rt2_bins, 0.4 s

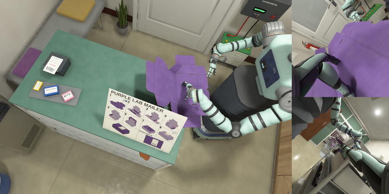R 300 -147 800, 28 50 -82, 40 72 57, 24, tips 46 87 63, 22 118 84, 4 129 85. L 513 39 891, 18 -2 -98, -2 100 -3, 81, tips 11 12 103, 17 -88 105, 2 -90 105. Base. Camera 872 575 2101, -8 -38 -92, -100 1 8

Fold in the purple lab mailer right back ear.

0 151 150 136 129 128 128 178 128 128 128 128 128 128 128 128 128 128 128 128 128 128 128 0 129 128 128 129 127 128 128 128 127 128 128 128
